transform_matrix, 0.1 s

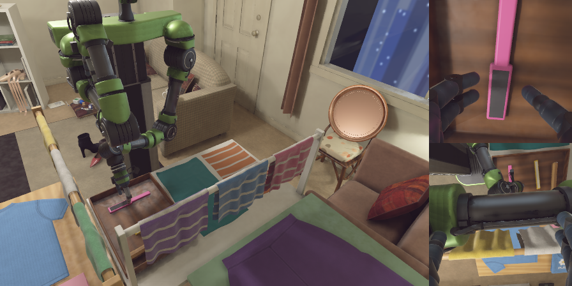R 249 -234 599, 0 0 -100, 100 0 0, 126, tips 0 -75 146, 12 74 147, -12 74 147. L 315 -230 61, 0 0 -100, 100 0 0, 50, tips 0 34 146, 12 -33 147, -12 -33 147. Base. Camera 1206 -457 1004, -62 51 -59, 61 79 5
right matrix: 0.000 1.000 -0.002 0.249 1.000 0.000 0.000 -0.234 0.000 -0.002 -1.000 0.599; gripper: 0.126; thumb: 0.000 -0.075 0.146; index: 0.012 0.074 0.147; middle: -0.012 0.074 0.147
left matrix: 0.000 1.000 -0.001 0.315 1.000 0.000 0.003 -0.230 0.003 -0.001 -1.000 0.061; gripper: 0.050; thumb: 0.000 0.034 0.146; index: 0.012 -0.033 0.147; middle: -0.012 -0.033 0.147
base: 0.000 0.000 0.000

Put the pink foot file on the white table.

right matrix: 0.000 1.000 -0.003 0.249 1.000 0.000 0.001 -0.234 0.001 -0.003 -1.000 0.599
left matrix: 0.000 1.000 -0.001 0.315 1.000 0.000 0.003 -0.231 0.003 -0.001 -1.000 0.051
base: 0.000 0.000 -0.001
